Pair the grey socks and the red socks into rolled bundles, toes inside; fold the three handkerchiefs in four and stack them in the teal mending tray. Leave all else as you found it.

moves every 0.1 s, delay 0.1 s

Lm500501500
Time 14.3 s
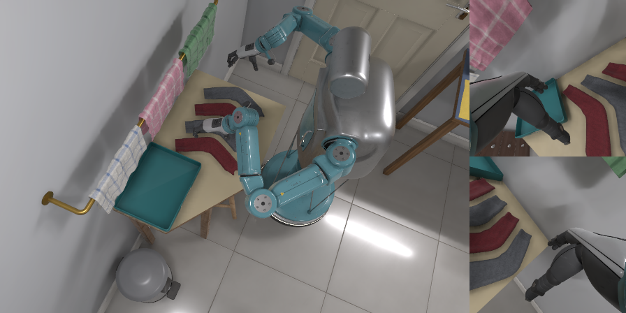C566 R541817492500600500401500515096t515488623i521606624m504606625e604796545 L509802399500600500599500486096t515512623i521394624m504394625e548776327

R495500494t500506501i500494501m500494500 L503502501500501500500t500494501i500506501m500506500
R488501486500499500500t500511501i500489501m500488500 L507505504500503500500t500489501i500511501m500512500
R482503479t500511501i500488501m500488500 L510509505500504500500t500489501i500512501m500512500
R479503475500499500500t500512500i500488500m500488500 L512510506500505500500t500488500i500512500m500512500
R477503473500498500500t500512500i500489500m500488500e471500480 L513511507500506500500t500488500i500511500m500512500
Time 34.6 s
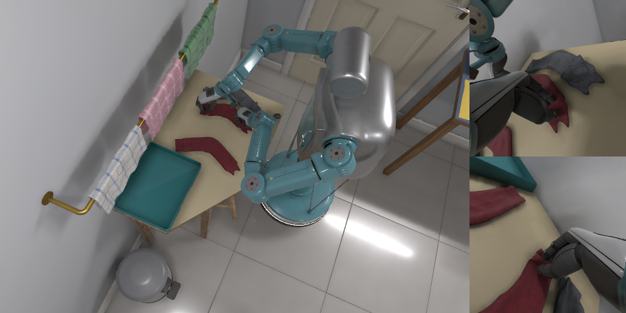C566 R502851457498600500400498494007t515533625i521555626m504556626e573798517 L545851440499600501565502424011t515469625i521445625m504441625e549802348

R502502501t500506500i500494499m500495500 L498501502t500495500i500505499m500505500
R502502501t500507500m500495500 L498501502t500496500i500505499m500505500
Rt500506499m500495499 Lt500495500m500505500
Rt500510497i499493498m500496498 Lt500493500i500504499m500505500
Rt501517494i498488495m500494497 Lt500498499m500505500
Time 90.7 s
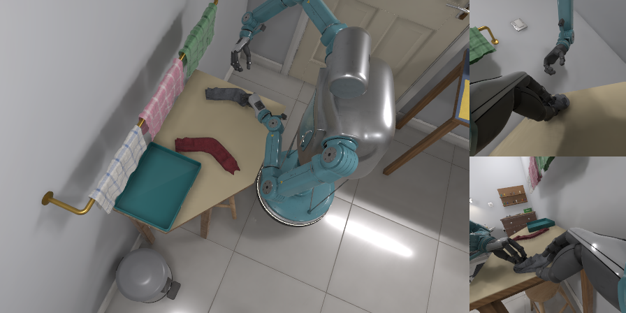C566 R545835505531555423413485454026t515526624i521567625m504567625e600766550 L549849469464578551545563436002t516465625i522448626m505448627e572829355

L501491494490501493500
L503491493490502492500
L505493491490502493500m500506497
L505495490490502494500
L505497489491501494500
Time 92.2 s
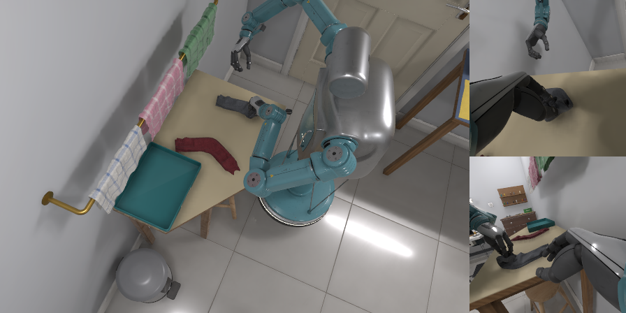C566 R545835505531555423413485454026t515526624i521567625m504567625e600766550 L557844451495599509550511414001t516466625i522449626m504449626e553811356

L505499490492501496500
L504499493495501497500
hold
hold
hold
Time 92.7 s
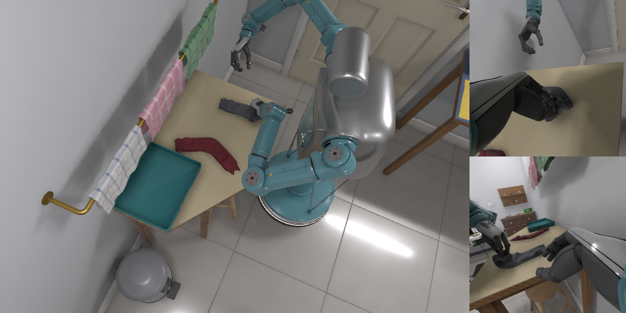C566 R545835505531555423413485454026t515526624i521567625m504567625e600766550 L559844447500600500549500413001t516466625i522449626m504449626e551808356

hold
L498499503495498497500
L496498506491496494500
L496497507489496493500
L496498506489496493500
L496498506489496493500
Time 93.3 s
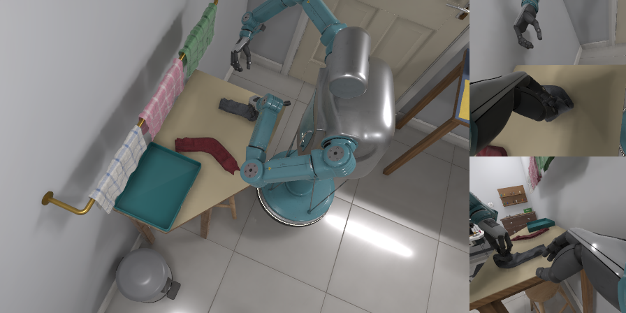C566 R545835505531555423413485454026t515526624i521567625m504567625e600766550 L558843449508599487552485416001t515466625i522449626m504450626e549806363

L496498506489496493500
L495498506489496492500
L494499506490495492500
L493500507490494492500e498489522
L493502507489494492500e497485523
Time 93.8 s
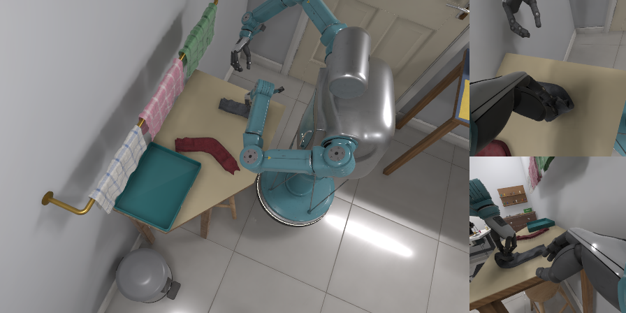C566 R545835505531555423413485454026t515526624i521567625m504567625e600766550 L556842452523592470555462426001t515466625i522449626m504450626e548802375

L492503507489494491500e497481523
L491504507490493491500e498481522
L491504507490493491500e500482522
L491505507491493491500e501483523
L491505506492494491500e503485521
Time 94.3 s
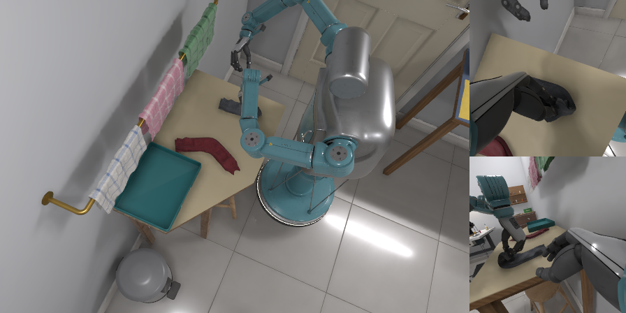C566 R545835505531555423413485454026t515526624i521567625m504567625e600766550 L552843455541580456555440442001t515465625i522449626m504450626e548793387

L491506505493494492500e506491521
L492506505493495493500
L492506504494495493500
L492506504494495493500
L493506504495495494500
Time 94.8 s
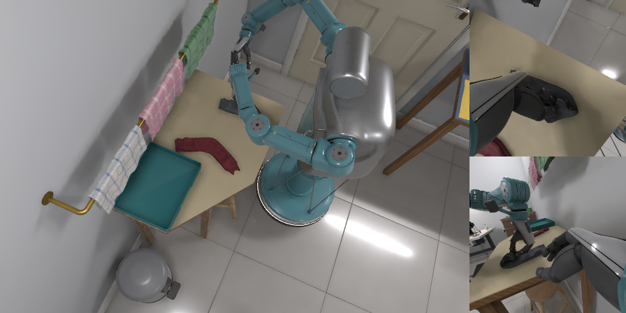C566 R545835505531555423413485454026t515526624i521567625m504567625e600766550 L549846457557566451550425457001t515465625i522450625m504450626e552788399

L496504503497497496500
hold
hold
hold
hold
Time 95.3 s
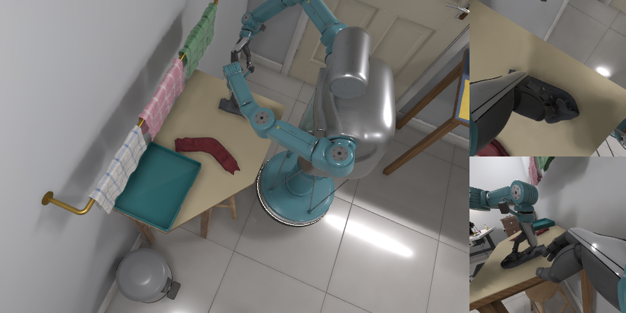C566 R545835505531555423413485454026t515526624i521567625m504567625e600766550 L547847458562561451548421461000t515465625i522450625m504450626e556787406

L499498499502500503500t501489496i499505498m500501498
L499496499504499506500t500503499i500490502m499487501
L499495499505498507500t500519500i500470502m500473501
L499496499505498507500t500525500i500470500m500471501
L499496499505498507500m500481499
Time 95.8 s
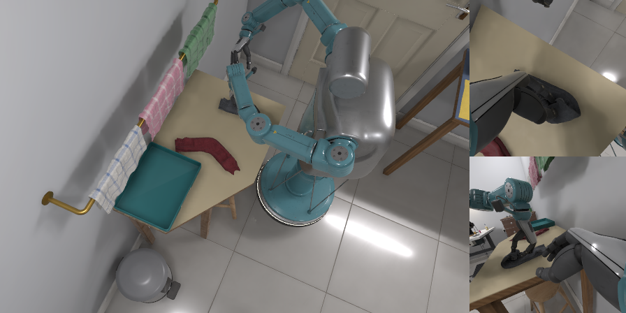C566 R545835505531555423413485454026t515526624i521567625m504567625e600766550 L547846458557569456555428458026t515474625i522433628m504432627e552788400

L498496499506498508500i499490498m500488499
L497496500507498510500i500494499m500492499
L497495500507498511500m500495499
L498495500508497511500i500499500m500499500
L497495499508497512500m500501500
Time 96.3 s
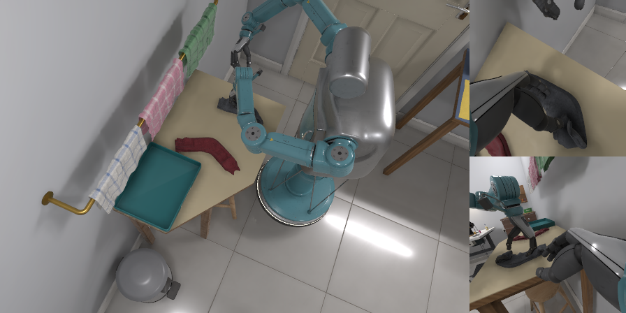C566 R545835505531555423413485454026t515526624i521567625m504567625e600766550 L545844458546583467567444452059t515490625i521416625m504415625e547788391

L498495498508497512500e493497482
L499495498508497512500
L502496498507497512500
L504496498507498511500
L505496497507499511500
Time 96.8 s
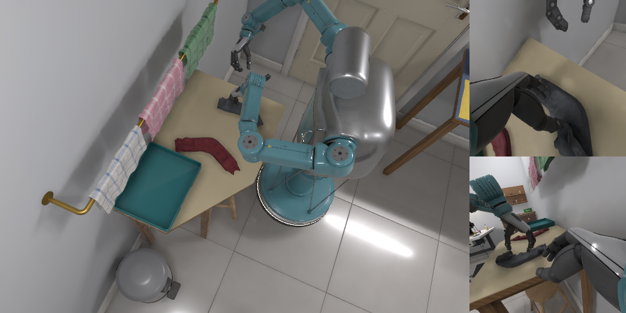C566 R545835505531555423413485454026t515526624i521567625m504567625e600766550 L544842458527595482580467449059t515490625i521416626m504416625e544788381

L506497496507499511500
L507498496506499511500
L506498496506499511500
L506498497506499511500
L506499497506499510500
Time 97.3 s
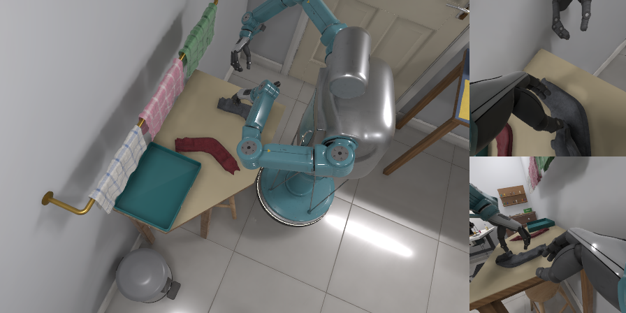C566 R545835505531555423413484454026t515526624i521567625m504567625e600766550 L547841457508600495585491448059t515490625i521416626m504416625e543789376

L504499498504499507500
L502500499
hold
hold
hold
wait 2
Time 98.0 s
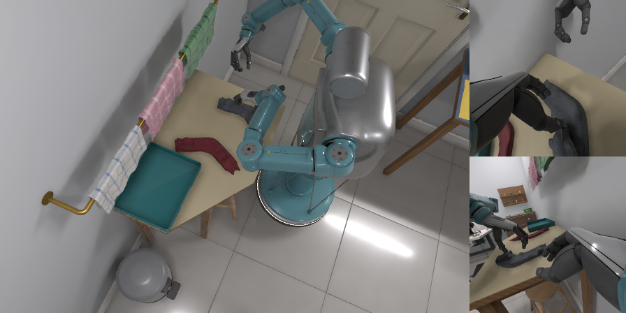C566 R545835505531555423413485454026t515526624i521567625m504567625e600766550 L548840456500600500586500449059t515490625i521416626m504416625e543791374

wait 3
L502499497500503500500t500496500i500504500m500505500e498496495
L505498494501506501500e497495490
L507497492502509502500t500496500i500505500m500505500e497496485
L508497491502510502500i500501500m500501500e497497483
L508497490502511502500t501494499i500504499m500502499
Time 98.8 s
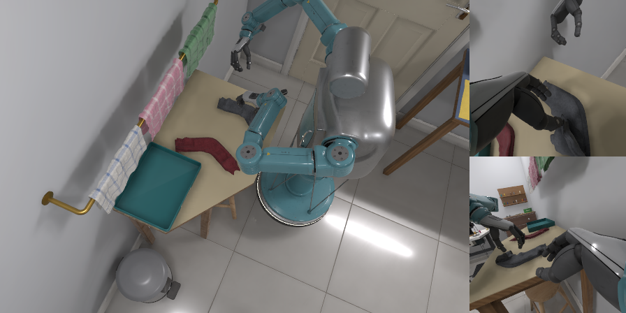C566 R545835505531555423413485454026t515526624i521567625m504567625e600766550 L550839454498600502581503441050t515486625i521421626m504421625e542789371

L509498489503511502500t500500499i500501500m500501500
L509499488503512502500t500496500i500504500m500502500
L510500488503512502500t500502500i500499500m500500501
L509501488503512502500
L509502488502513502500m500499500
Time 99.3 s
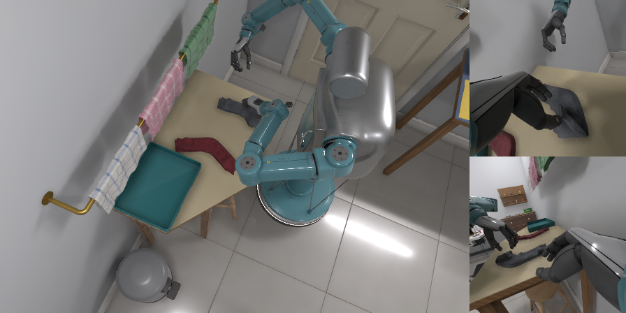C566 R545835505531555423413484454026t515526624i521567625m504567625e600766550 L554839448495600508566509426046t515483624i521423625m504422625e542788360

L509504489502513502500
L508505489503512502500
L508507490503511502500e503498480
L506508491502511502500
L505510493502510502500
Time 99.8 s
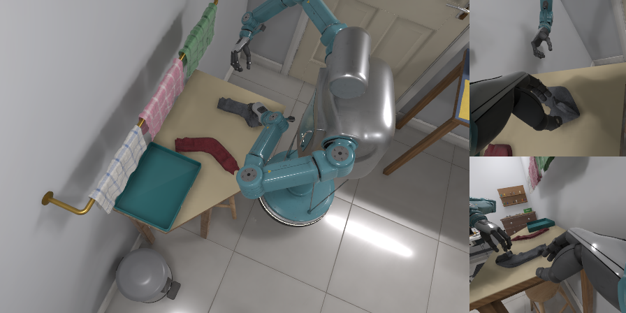C566 R545835505531555423413485454026t515526624i521567625m504567625e600766550 L558841442493599514548516414048t515485624i521422625m504422625e543788349

L504511494502509502500
L504512495502507501500
L502512496501505501500
L501512498
L501511499
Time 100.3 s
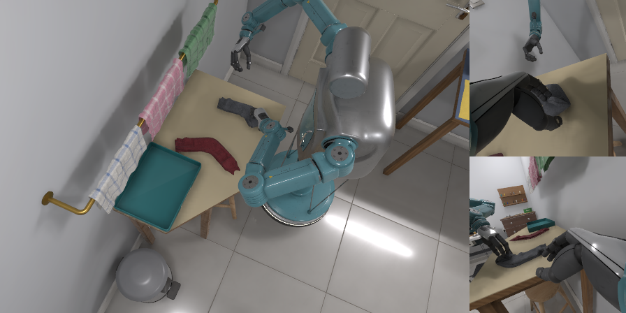C566 R545835505531555423413485454026t515526624i521567625m504567625e600766550 L560847440493598518536519409048t515485624i521422625m504422625e545790342

L500507500
L500503500
hold
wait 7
L499500501501500500500t500495500i500505500m500505500
L499500502502500501500
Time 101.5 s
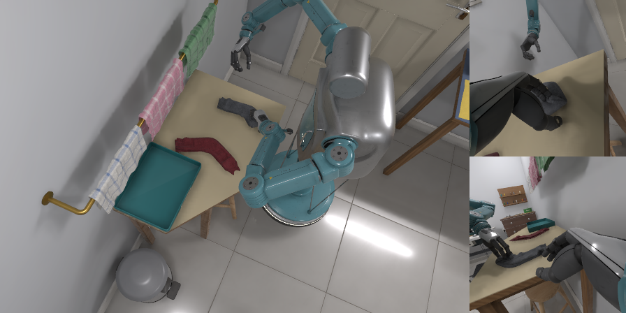C566 R545835505531555423413485454026t515526624i521567625m504567625e600766550 L560850440493598518536519409048t515485624i521422625m504422625e546792342

L499500503503500501500m500505500
L499500503503500501500t500496500i500504500m500505500
L499500502503500501500i500504500m500505500
L499501502504500502500t500497500i500504500m500505500
L499501502505500502500t500497500i500504500m500505500
